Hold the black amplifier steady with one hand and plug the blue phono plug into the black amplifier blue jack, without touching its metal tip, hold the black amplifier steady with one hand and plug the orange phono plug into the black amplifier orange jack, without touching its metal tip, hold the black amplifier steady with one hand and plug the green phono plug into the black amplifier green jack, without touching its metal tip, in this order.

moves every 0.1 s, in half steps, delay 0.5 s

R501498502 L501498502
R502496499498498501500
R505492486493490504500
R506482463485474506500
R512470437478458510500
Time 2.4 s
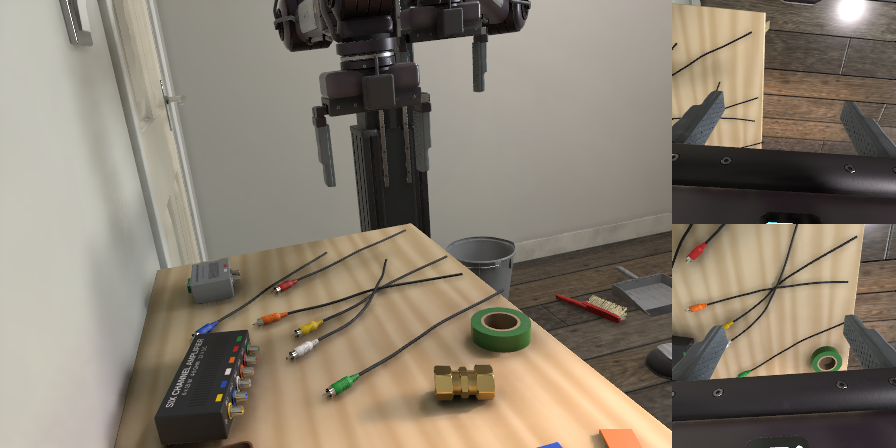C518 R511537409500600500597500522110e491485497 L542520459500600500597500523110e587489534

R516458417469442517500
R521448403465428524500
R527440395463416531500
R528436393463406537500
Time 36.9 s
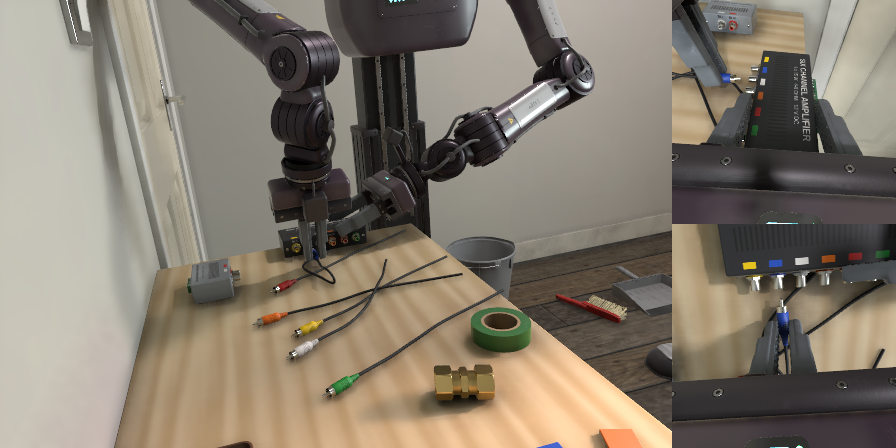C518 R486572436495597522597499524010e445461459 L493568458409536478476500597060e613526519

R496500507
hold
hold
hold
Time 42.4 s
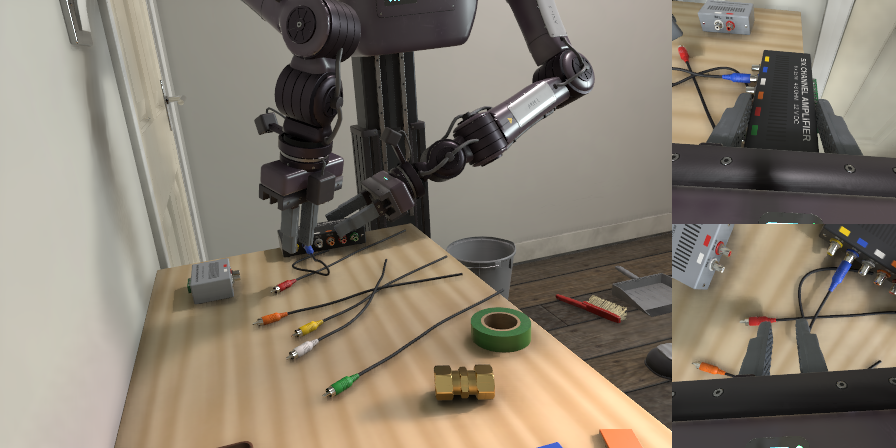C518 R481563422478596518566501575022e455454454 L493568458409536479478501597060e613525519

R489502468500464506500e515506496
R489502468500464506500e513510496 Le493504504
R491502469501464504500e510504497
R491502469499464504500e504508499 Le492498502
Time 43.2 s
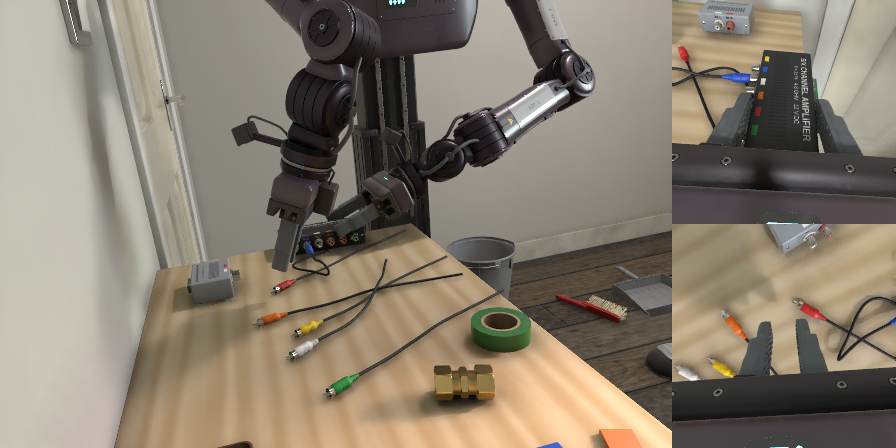C518 R477563408465593505516501599022e465454451 L493568458409536479478501597060e613526519

R491500469499464504500e490506503
R492502471501466504500e494512500
R493502483501480504500e496510501
hold
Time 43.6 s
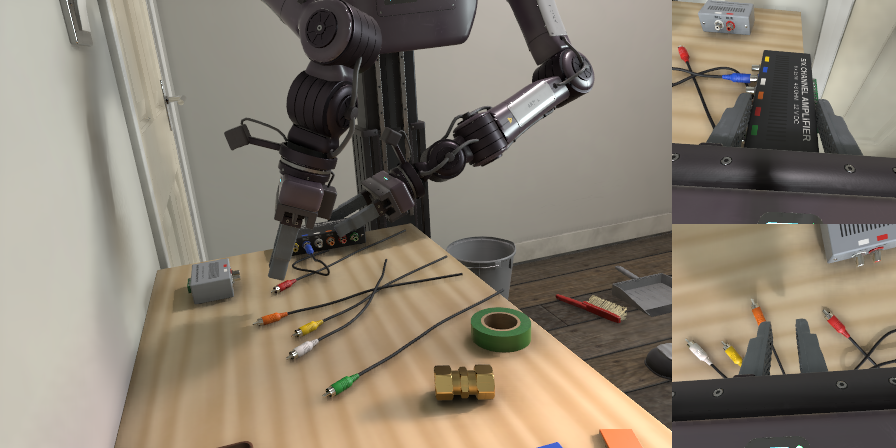C518 R476564401462592495488501599022e465456450 L493568458409536479478501597060e613525519

R500500500
hold
hold
hold
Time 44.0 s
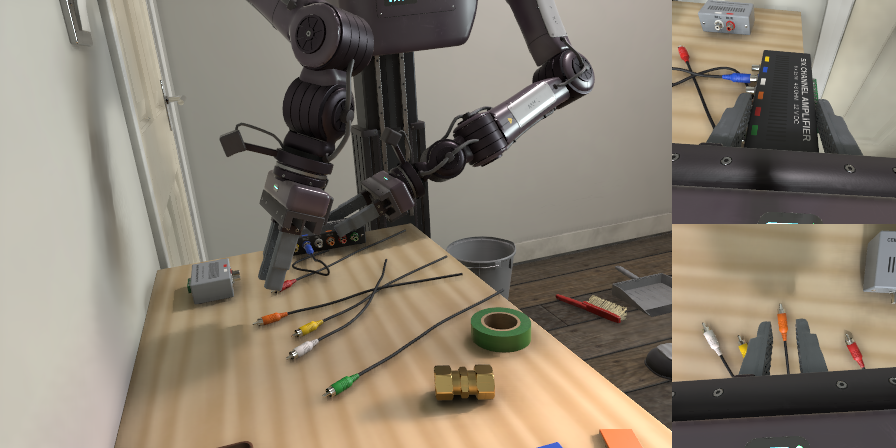C518 R474564395461591484461499592022e462458451 L493568458409536479478501597060e613525519

hold
R500502500
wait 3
R499520502e500518500 Le493504504
R499538504499502498500e502538499
R499542502
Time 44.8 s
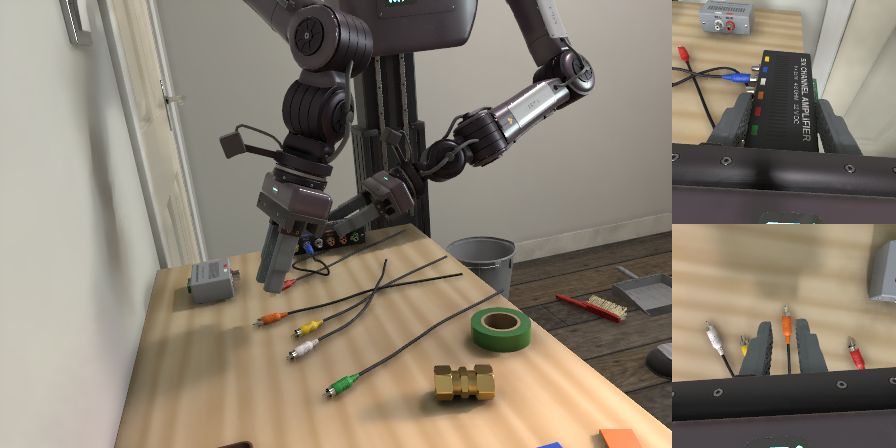C518 R474564394461591483459499591022e462459451 L493568458409536479478501597060e613526519

R498536501498502501500
R498530501
R501524502
R501514502
Re497510503
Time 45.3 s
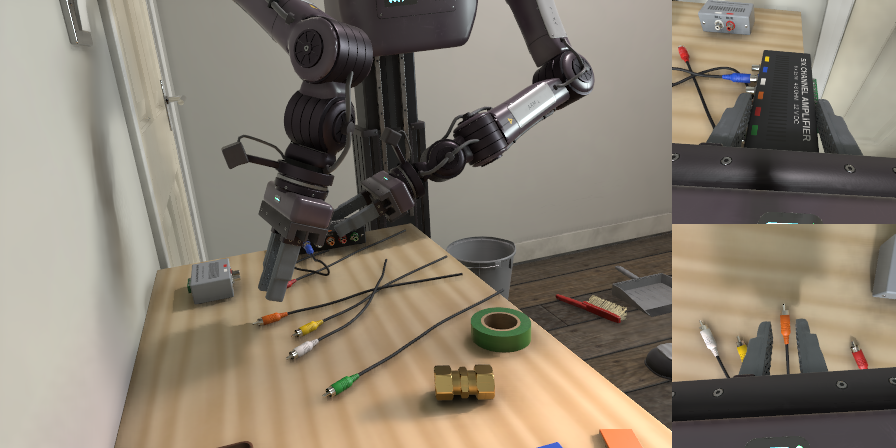C518 R474568394461591483460500592022e462462451 L493568458409536479478501597060e613526519

hold
hold
R498502499500500500479
hold
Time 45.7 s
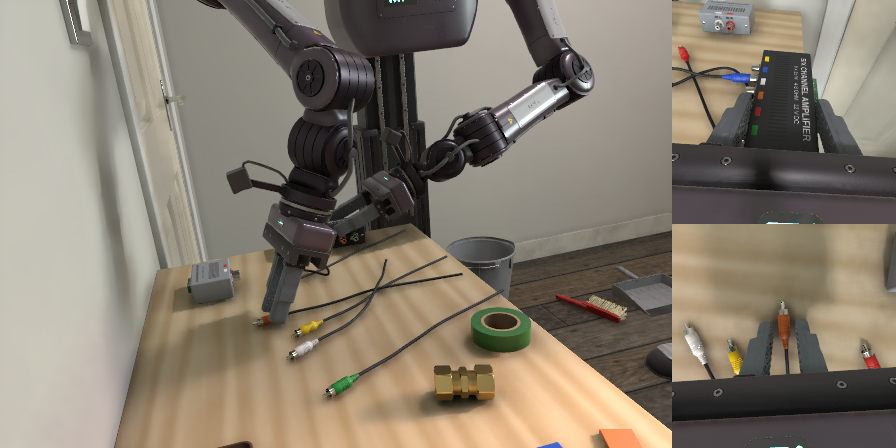C518 R474575394461590483461500592022e464467451 L493568458409536479478501597060e613526519

hold
hold
hold
hold
hold
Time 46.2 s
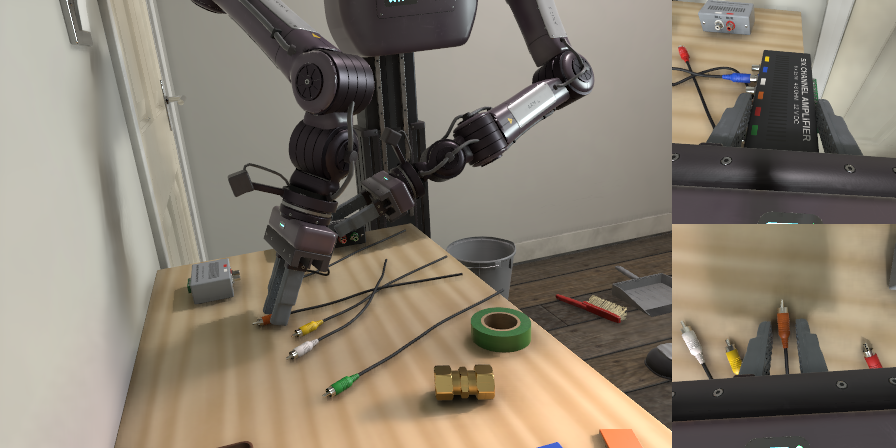C518 R474575395461591483460500592022e463468451 L493568458409536479477501597060e613526519

hold
hold
R498480501
R501460504502502499500
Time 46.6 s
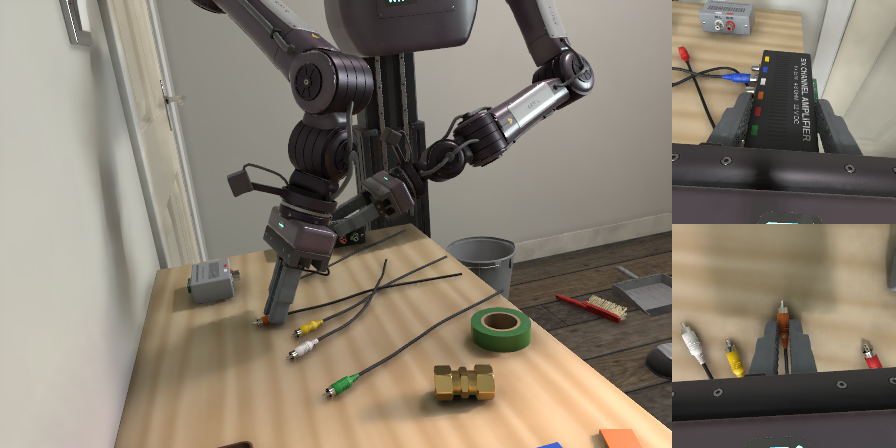C518 R474575394461591483460500592010e463468451 L493568458409536478477501597060e613526519

R505454511502508499500
R509462518500518500500
R509476518500528500500
R509490518502534499500
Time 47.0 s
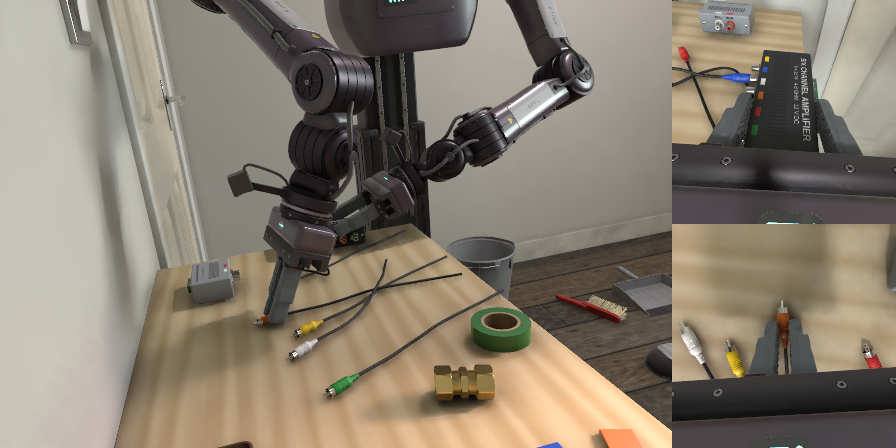C518 R474575395461590483460500592010e463468451 L493568458409536478477501597060e613526519

R510498520502536499500
R511500524500538500500
R513502525500538500500e531500491
R513504525500536500500e538488487
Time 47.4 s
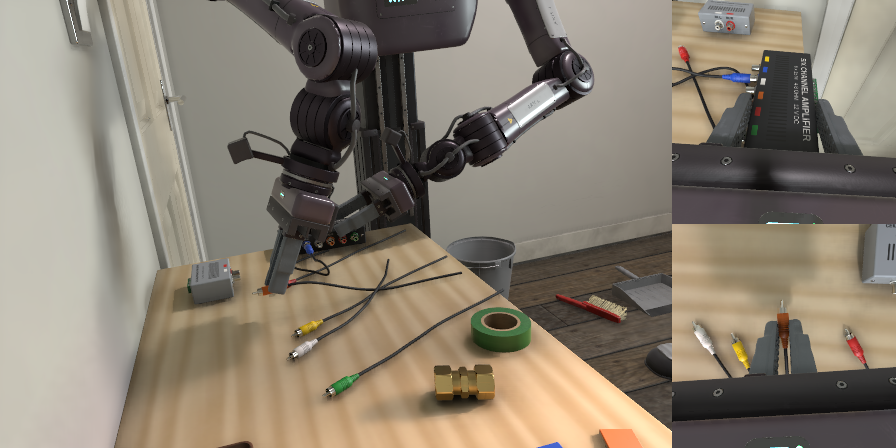C518 R476566397460591487470500595010e461464452 L493568458409536478477501597060e613526519

R515502523500536500500e535490490
R515502525500536500500e531494491
R513502525502536499500e529492494
R513502525502538499500e524496497
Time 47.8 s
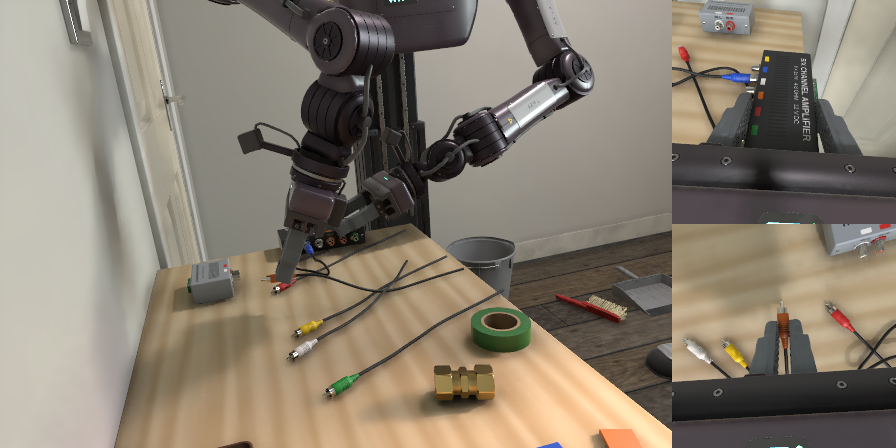C518 R478565402458591499498500600010e465466451 L493568458409536478477501597060e613526519

R515502525500538500500e518502497
R513504525500536500500e512502499
R515504525500536500500e510504499
R517502524500536500500e506504500
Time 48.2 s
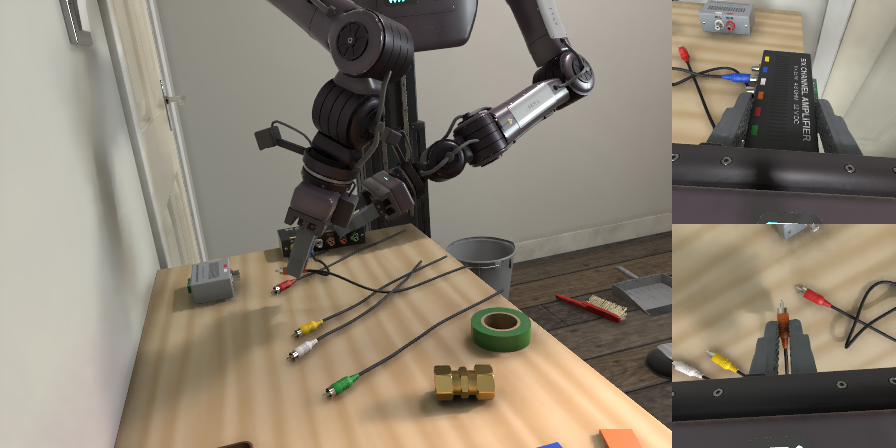C518 R482566408459591511525500597010e472463449 L493568458409536478477501597060e613526519

R517502524501536498500e504500499
R515502525501536498500
R515502525500538500500e496500501
R515504525500538500500e496496499
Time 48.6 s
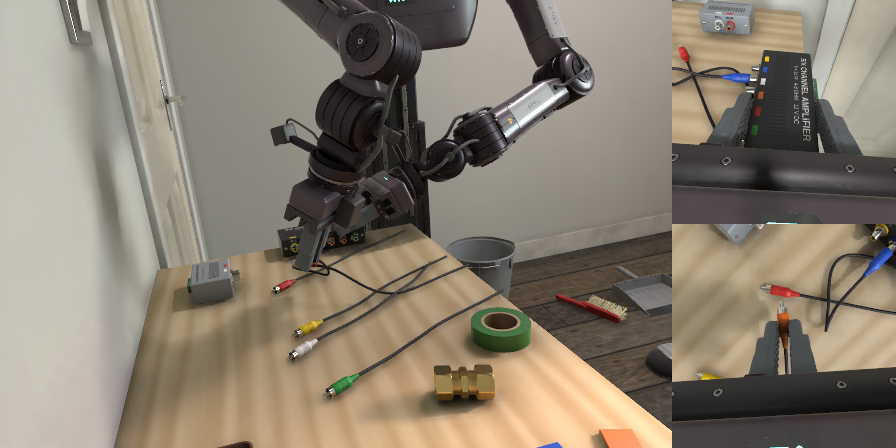C518 R485566413464591522552500586010e475462448 L493568458409536478477501597060e613526519

R517502522500536500500
R515504523500536500500e486504502
R515506523500536500500e487500499
R515506523501536498500e480502503
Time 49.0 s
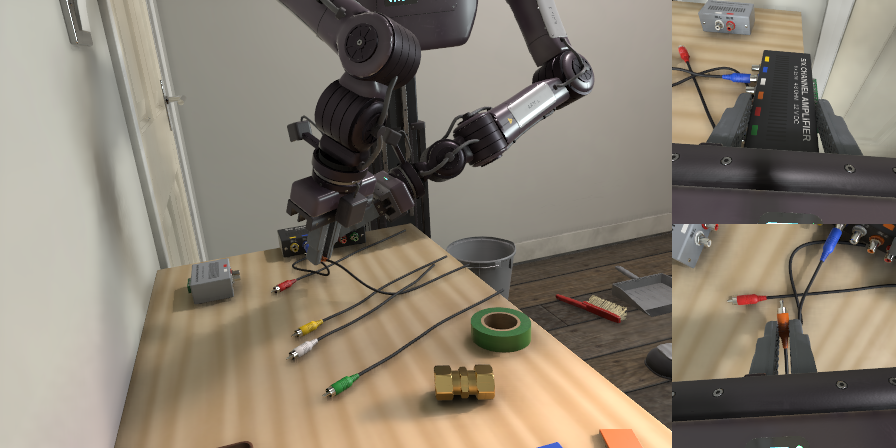C518 R489566419472591531574500568010e475463448 L493568458409536478477501597060e613526519

R512508522501534498500
R509512525500530500500
R506520529500518500500 L506538500
R502526531
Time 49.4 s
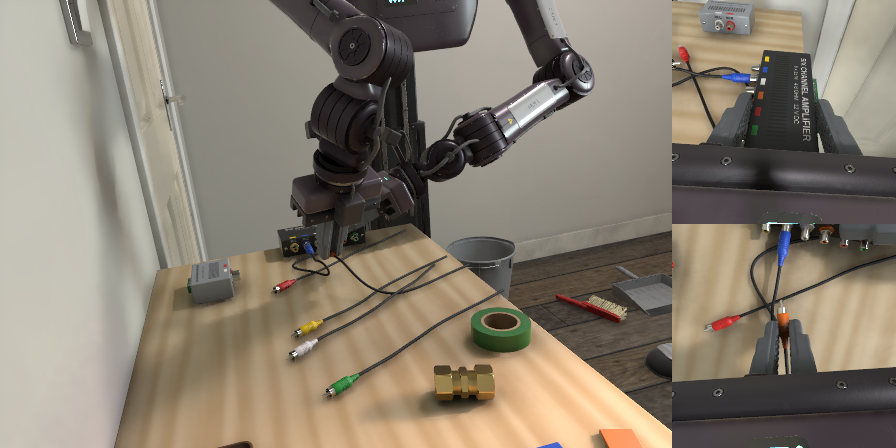C518 R493567424481591538590500544010e473462449 L493568458409536478477501597060e613526519

R500518521
R498506507
hold
hold
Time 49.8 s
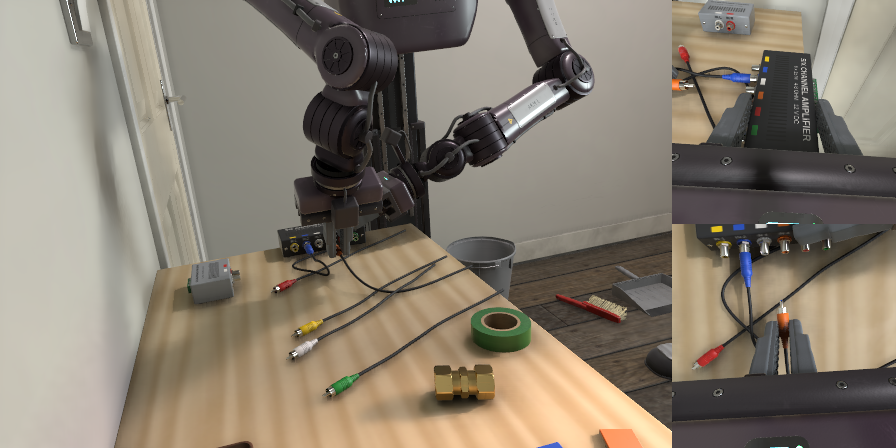C518 R495569429491591541598500521010e467463450 L493568458409536478477501597060e613526519

R497500511
R494502524500498500500
R493502529
R495500528
R495500520
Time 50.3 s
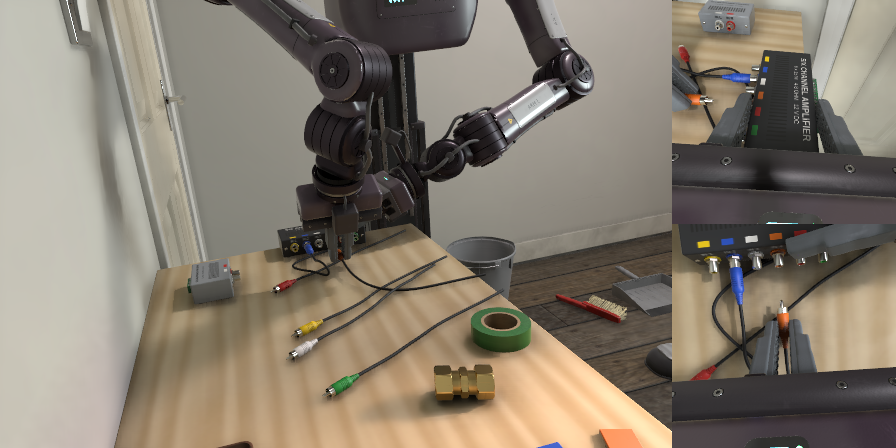C518 R495572433492591541598500521010e464465451 L493568458409536478477501597060e613526519

R495500512
R496500507
R498500507
R498502509
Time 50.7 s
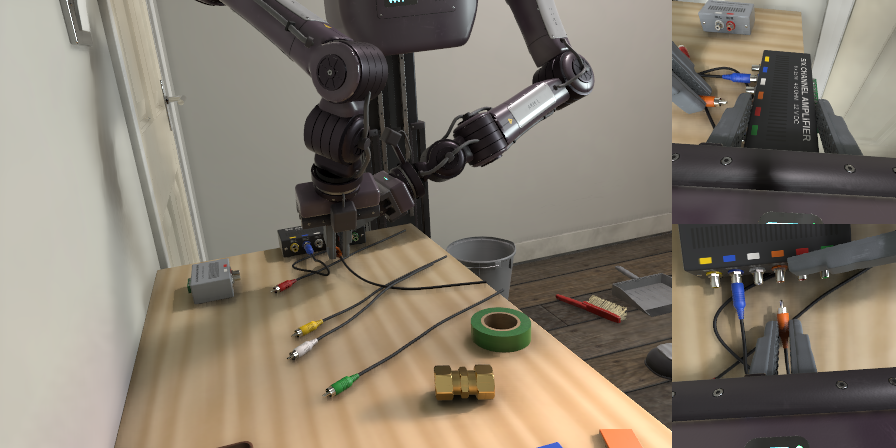C518 R495573437491591541598500521010e460465452 L493568458409536478477501597060e613526519

R496502509501498502500
hold
hold
R496502509
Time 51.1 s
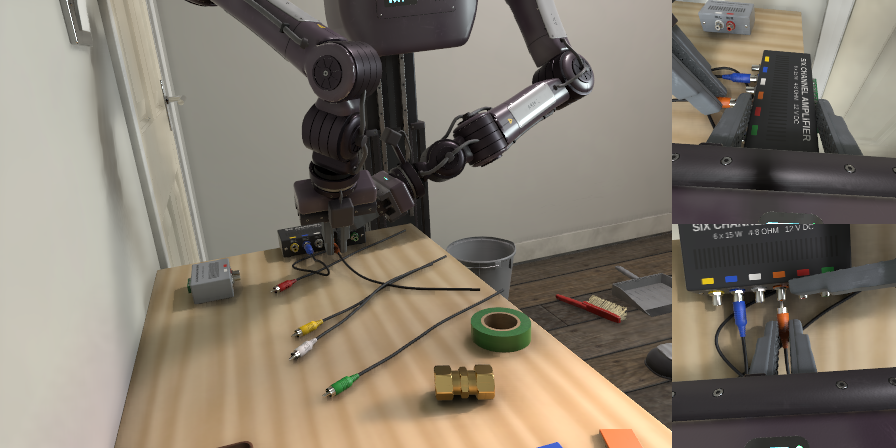C518 R494572441491591541598500521010e458465453 L493568458409536478477501597060e613526519

R495502514
R494502516
R495502518
R494502522
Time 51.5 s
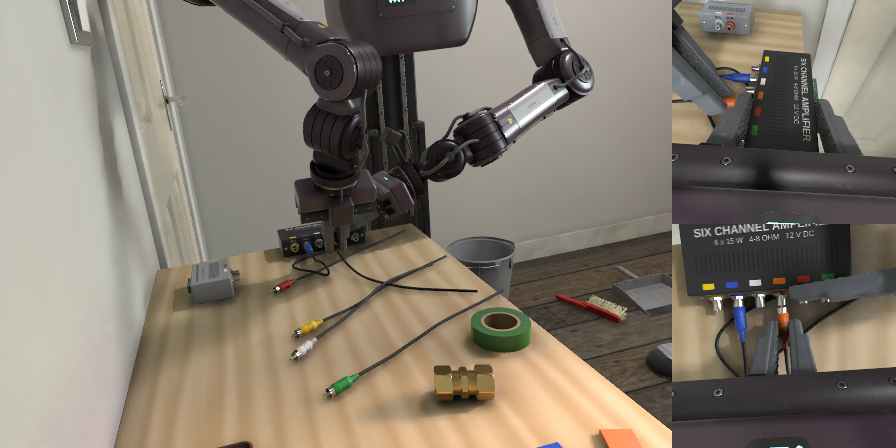C518 R494572442490591541598500522010e457465453 L493568458409536478477501597060e613526519

R492502525e498496501
R492502529
R492502531
R493502527
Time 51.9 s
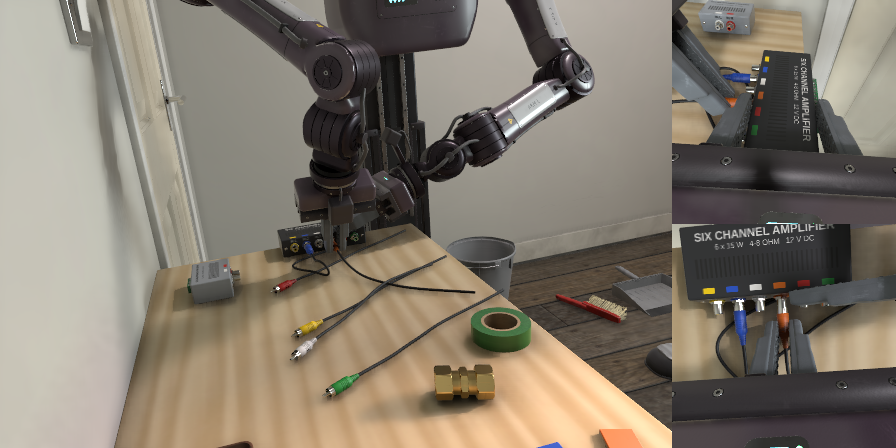C518 R494572443490591540598500522010e456465454 L493568458409536478477501597060e613526519

hold
hold
R496502516
R497502505
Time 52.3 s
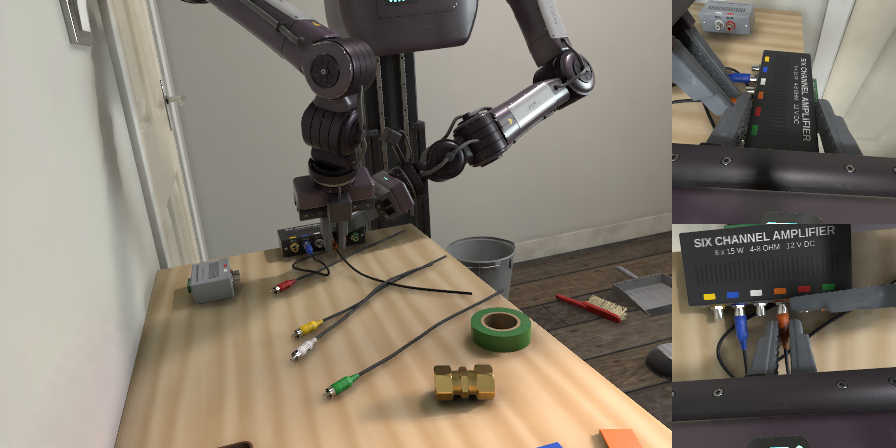C518 R493572444491592538598501522010e454463454 L493568458409536478477502597060e613526519

R499502496506500500500
R499502490 L506538500
R499502490
R499500490
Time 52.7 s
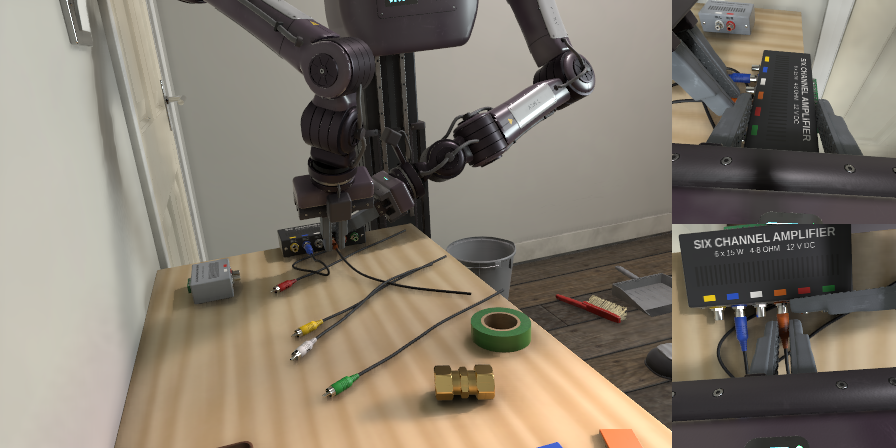C518 R493572444491592538598500522010e453463455 L493568458409536478477502597060e613526519

hold
R501500489
R499500498500500500500
R498500501
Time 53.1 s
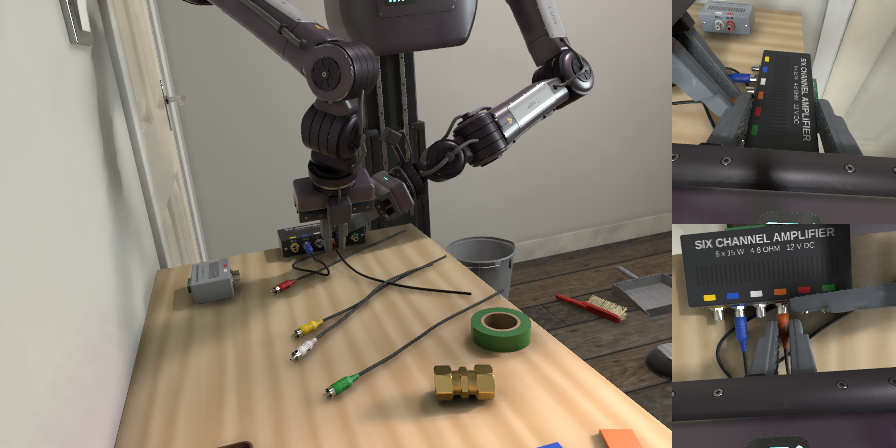C518 R493573444491590542598500522010e456464454 L493568458409536478477501597060e613526519

hold
hold
R499500498500500500512
hold
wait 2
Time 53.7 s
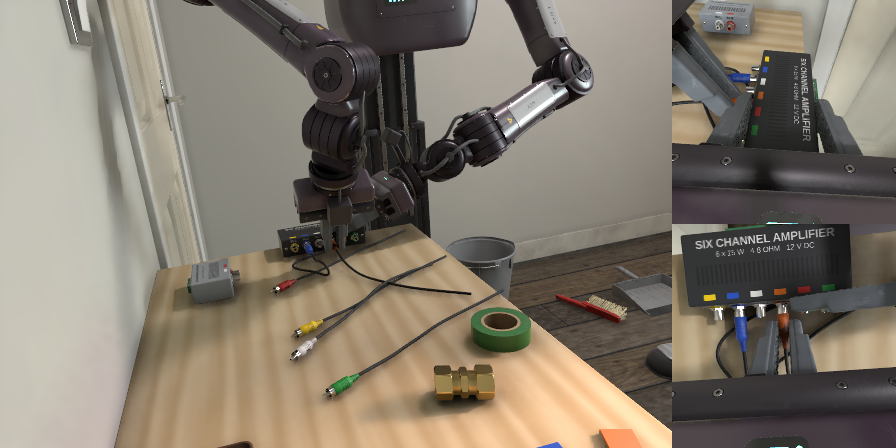C518 R493573444490590542598500522010e457465453 L493568458409536478477501597060e613526519

hold
R498502501
R498500501
R501486487498500499500
R505466472
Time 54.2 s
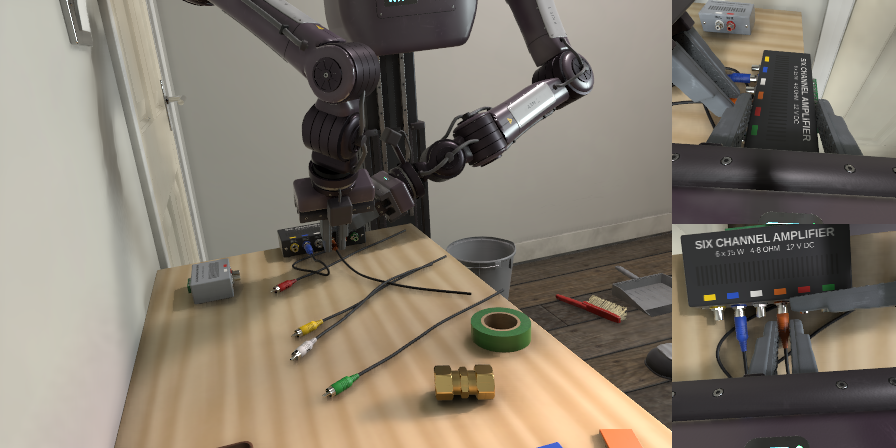C518 R493573444490590542598500522018e457465453 L493568458409536478477501597060e613526519

R504458462500494500500
R502462456501484502500e545466483
R500474456500476500500e553462481
R497486459500468500500e552478484
R494496462500464500500
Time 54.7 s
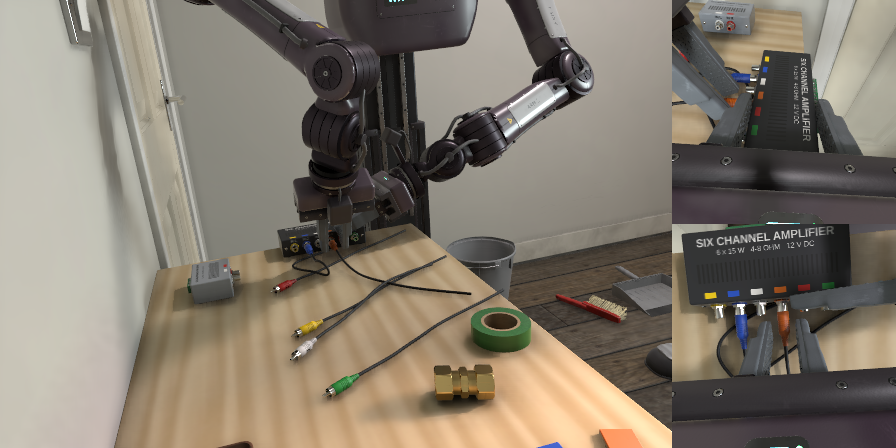C518 R494571443491591541598500522022e456464453 L493568458409536478477501597060e613526519

R495500460500462500500
R495502460500462500500
R495502460500464500503
R495502460498464501500
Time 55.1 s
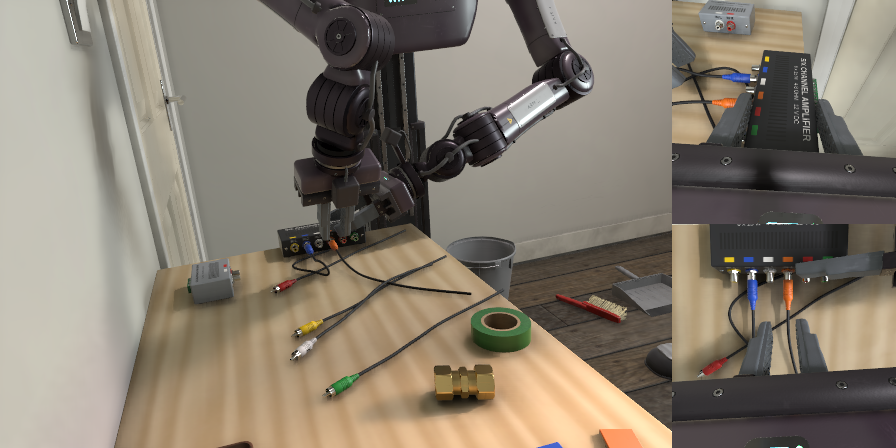C518 R495563434486591540595500532022e464457451 L493568458409536478477501597060e613526519

R495502460498464501500
R495500458500464500500
R497502457500462500500
R497502457500462500500
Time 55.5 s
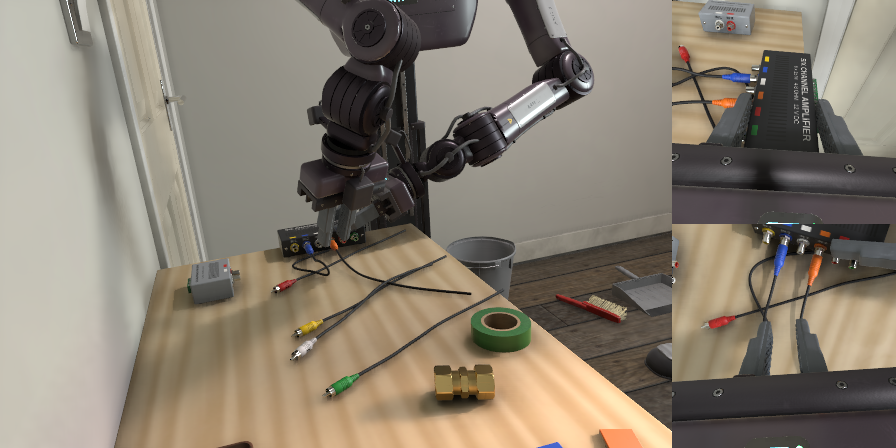C518 R494563425476591535582500558022e475456448 L493568458409536478477501597060e613526519

R497502457500464500500
R497502457498464501500
R497502459498464499500e513508501
R497500459499464498500e508514498
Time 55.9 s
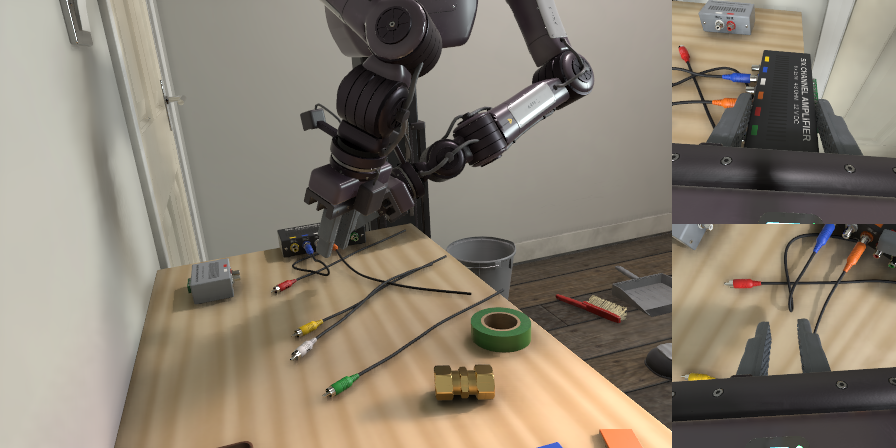C518 R493563416467591527563500578025e483457448 L493568458409536478477501597060e613526519

R497502459500462500503e510516499
R498502457500462500500e508520500
R498500457500464500500e504522501
R497502459500464500500e502516501
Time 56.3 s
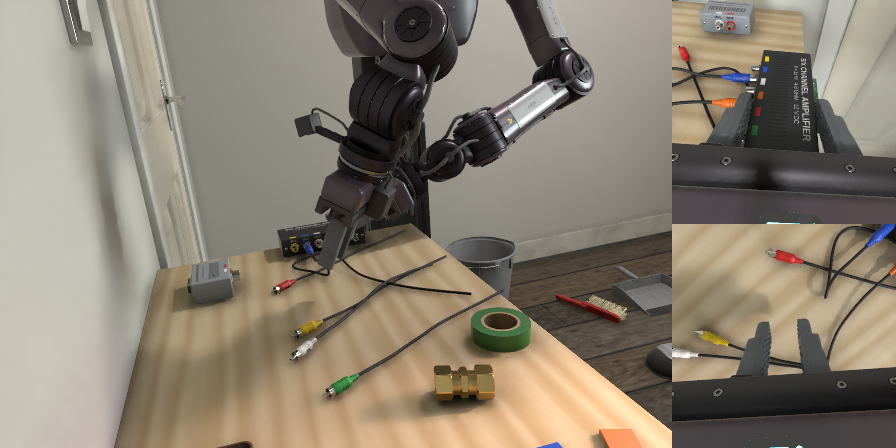C518 R493563406461591516538500593025e490457448 L493568458409536478477501597060e613526519

R499502459498464499500e498512499
R498502457498464499500e496512499
R498502457500464500500e499516502
R498502457500462500500e496512501
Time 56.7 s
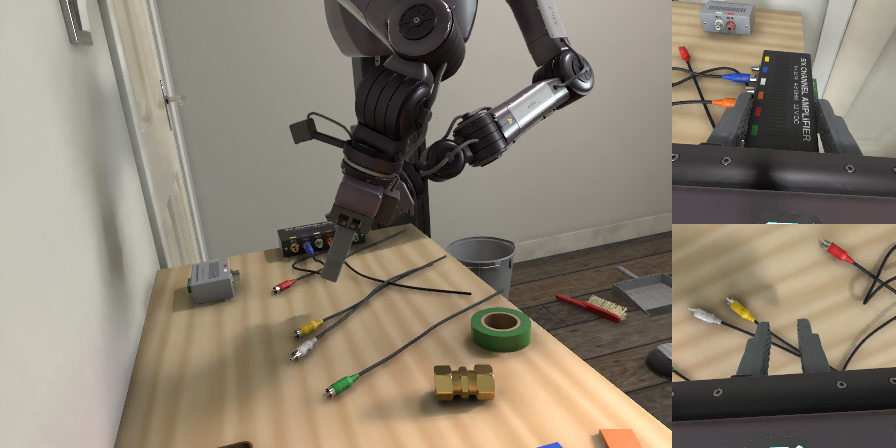C518 R493563397458591505510500599025e491460448 L493568458409536478477501597060e613526519

R499500459500462500500e494512500
R501500458500464500500e494516502
R501502458500464500503e492518500 Le494502502
R501500458499464498500e490512503
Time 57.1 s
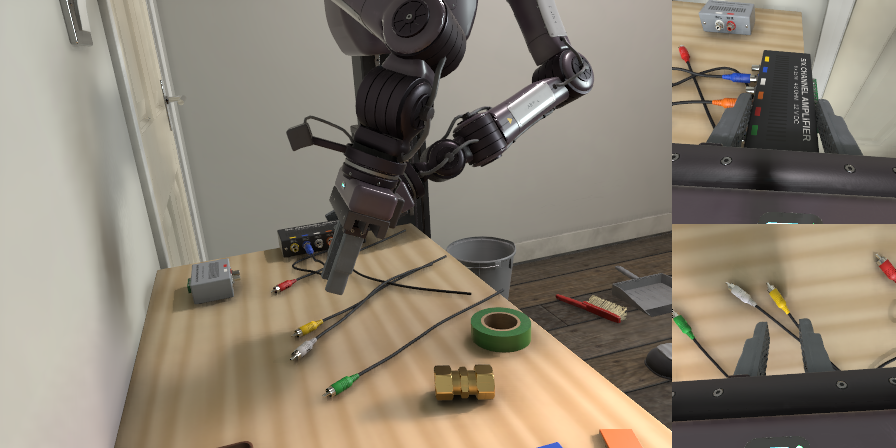C518 R493563389459591494486500599028e491463448 L493568458409536478477502597060e613525519

R499502459499464498500e494512502
R499504459500462500500
R501500458498462501500
R503500460498464499500
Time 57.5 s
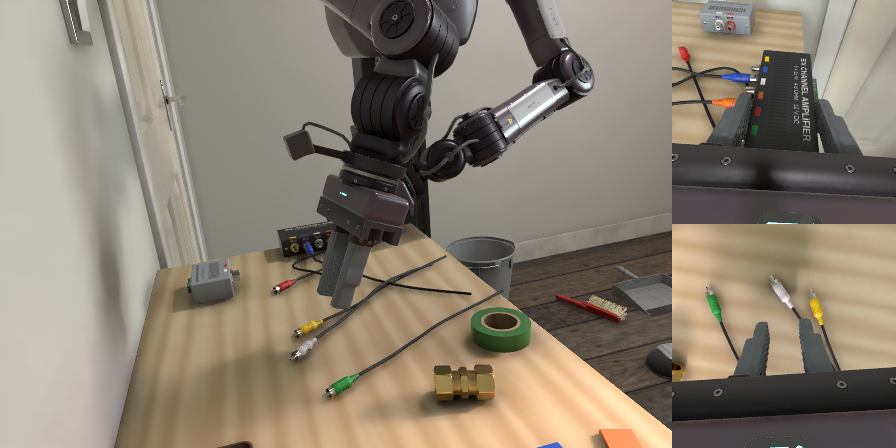C518 R494563379462591483458499591028e489466448 L493568458409536478477502597060e613526519

R503502460499464498500
R503502460500464500500e514526505
R503502464500466500500e516528504
R500502477500478500500e514518505
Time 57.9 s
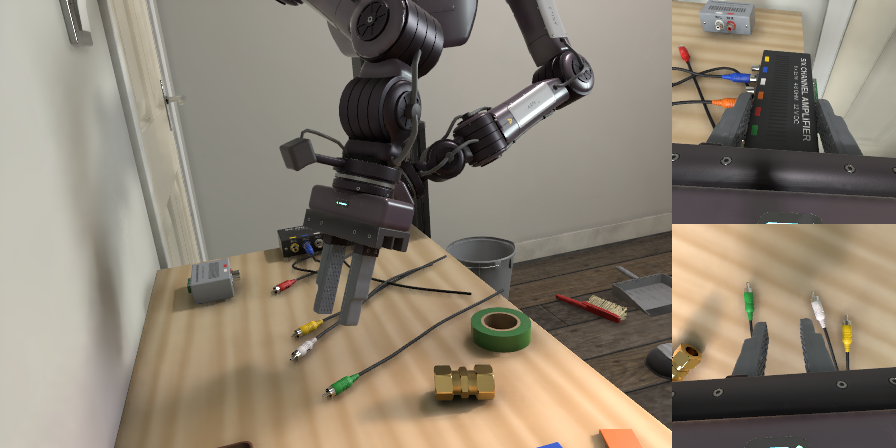C518 R494564370469591473435500576030e488468448 L493568458409536478477502597060e613526519

R500500492e509508504
R498498501499498498500e500504500
Re498502499
hold
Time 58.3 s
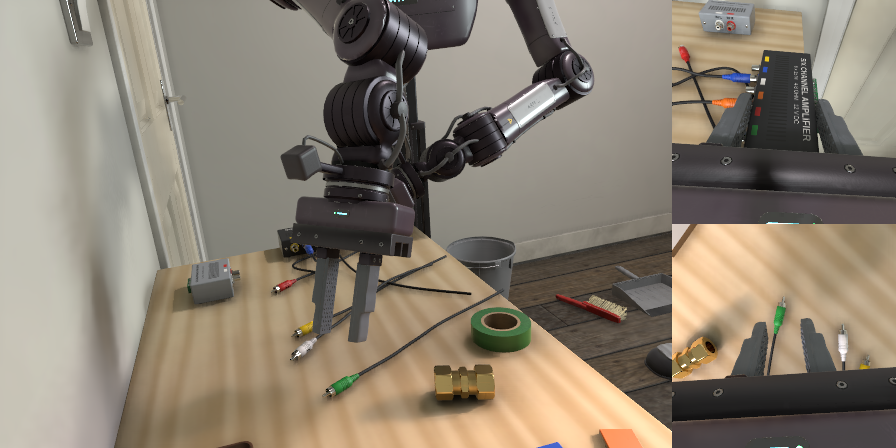C518 R496564359478591464414500551031e488470449 L493568458409536478477502597060e613526519

hold
R498500501
hold
R497508503
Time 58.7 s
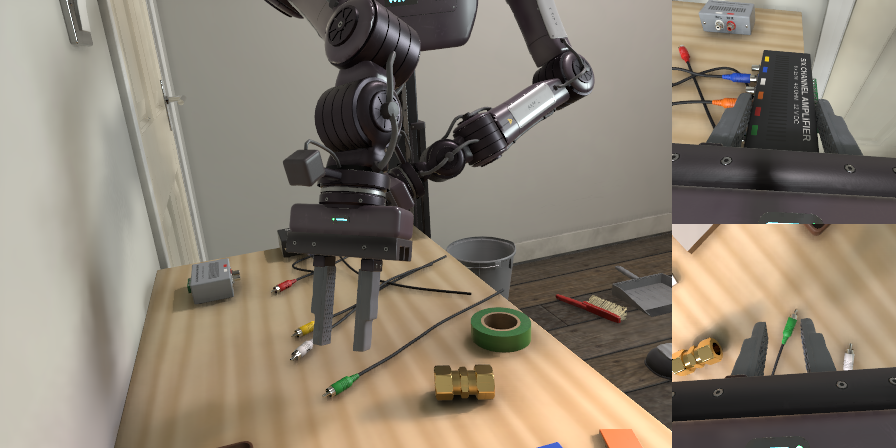C518 R496564356483591462409500542031e489472449 L493568458409536478477502597060e613526519

R495526505499500502500
R496540507
R498542507500498500500
R495536505
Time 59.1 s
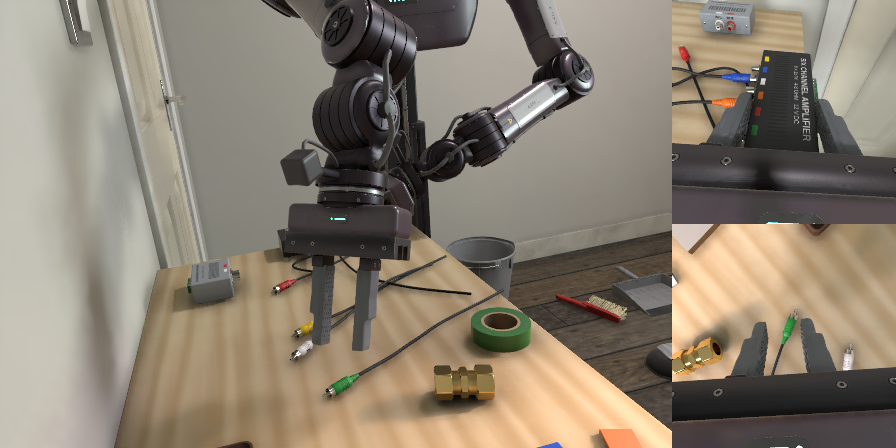C518 R496564356483591462409500542031e489472449 L493568458409536478477502597060e613526519

R495532505e531540516
R499522502
R500508500498500501500
hold
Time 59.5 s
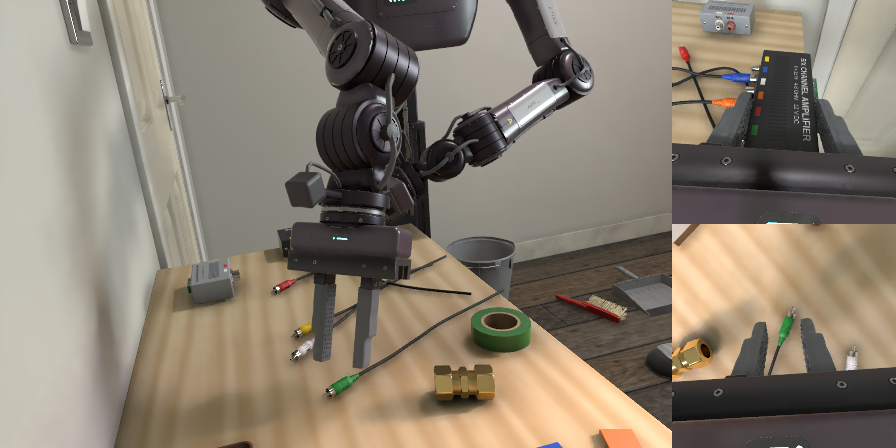C518 R495570357482591462409500542031e491476450 L493568458409536478477502597060e613526519

R499504502 L506538500
hold
hold
R499504502500500500470
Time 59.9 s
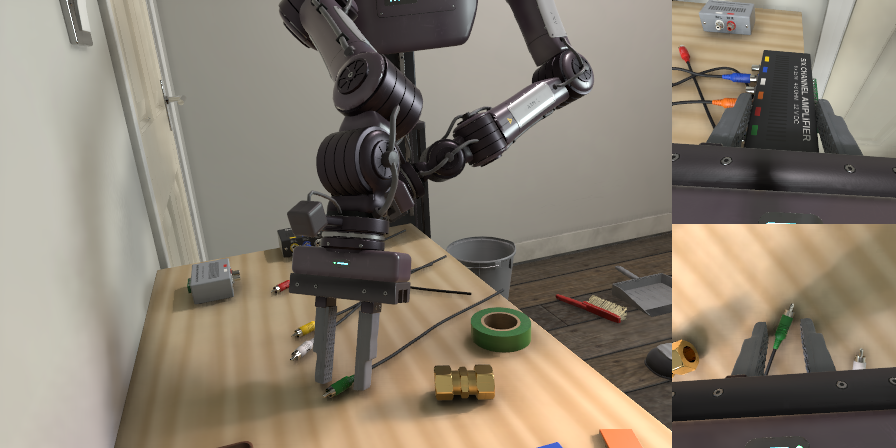C518 R495575357482591462409500542030e497484453 L493568458409536478477502597060e613525519

hold
hold
hold
hold
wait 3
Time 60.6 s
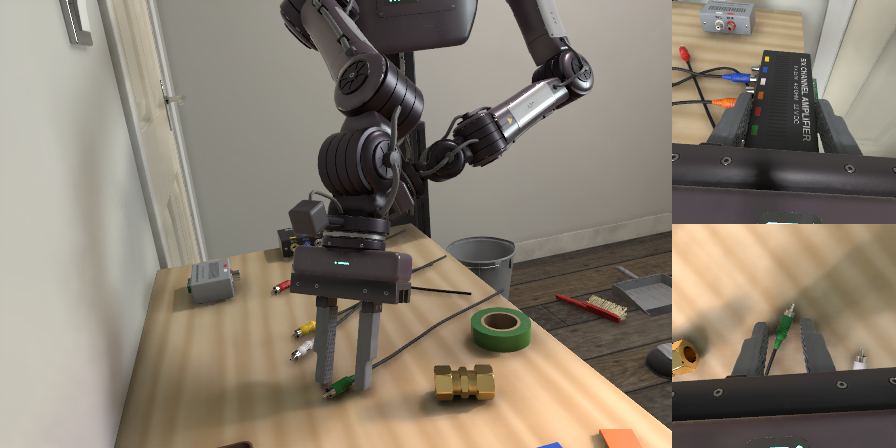C518 R495575357482590461409500542030e497484453 L493568458409536478477502597060e613525519

hold
hold
R493486504
R495464504
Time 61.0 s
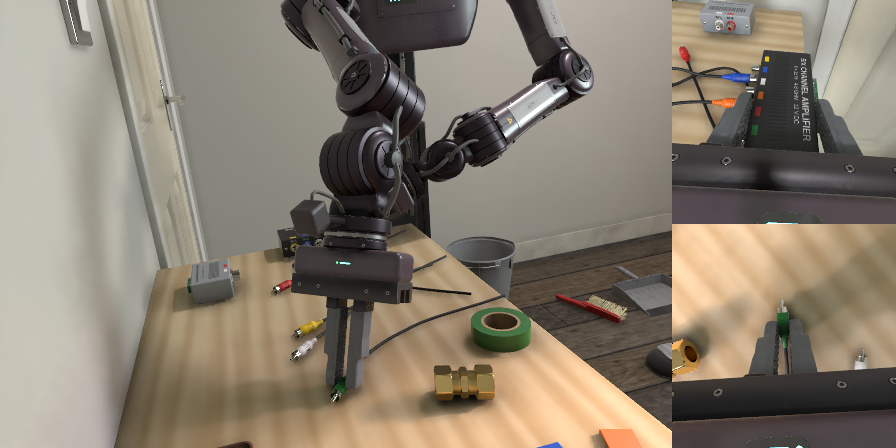C518 R495575357482590461409500542010e498484453 L493568458409536478477502597060e613525519

R498446509499506498500
R501448525502514499500e449454489
R500462529502524499500e476476496
R500484531502532499500
R499496535500536500500
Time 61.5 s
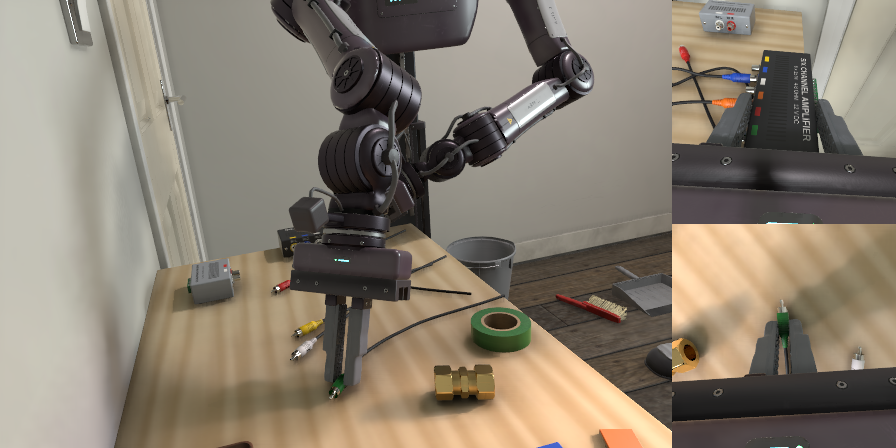C518 R495573357482590461409500542010e494482452 L493568458409536478477502597060e613526519

R500502539500538500500
R499502542500538500500
R500502544502538499500
R501502541502538499500
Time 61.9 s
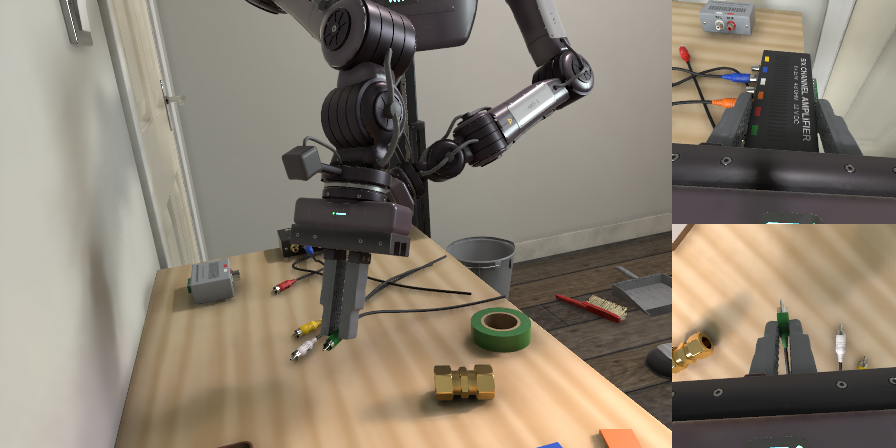C518 R495564362477591464416500554010e483471449 L493568458409536478477502597060e613526519

R501504541500538500500
R502504543500536500500
R500502544502536499500
R502502543502538499500
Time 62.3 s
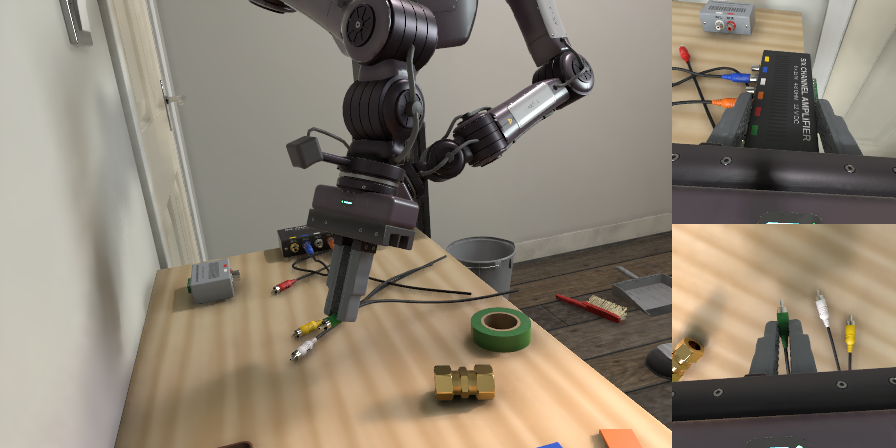C518 R496564371468590472434501576010e484471449 L493568458409536478477502597060e613526519

R502502543501538502500
R503502543501538502500
R503504543502536499500e523496500
R502504543501536498500e519482495
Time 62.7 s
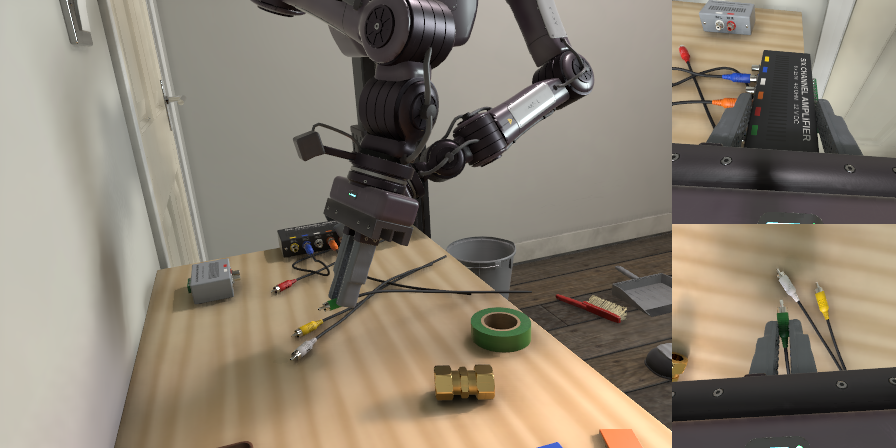C518 R496564380462591482459501591010e486472449 L493568458409536478477502597060e613526519

R502500543500538500500e516480498
R502500543500538500500e513486496
R503502543500538500500e508486500
R504502545502538499500e510488497
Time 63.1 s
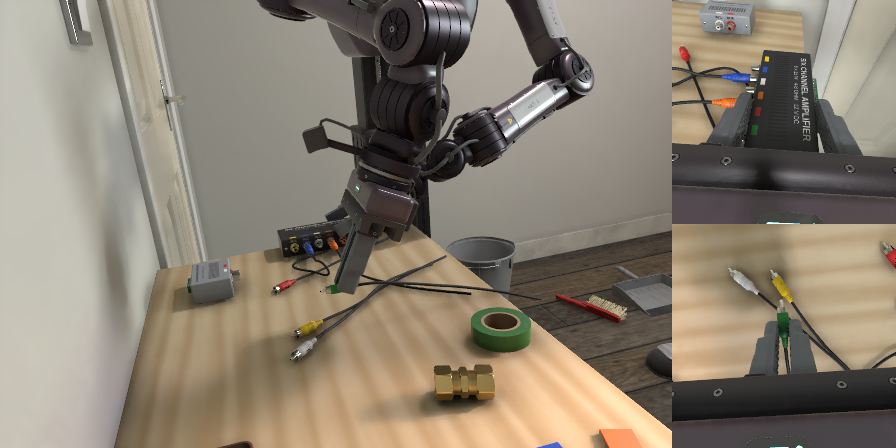C518 R497564389458590494487500599010e489474449 L493568458409536478477502597060e613526519

R503502543502538499500e506490498
R503502543500538500500e494490500
R503502543500536500500e487490499
R505502542502536499500e490492501
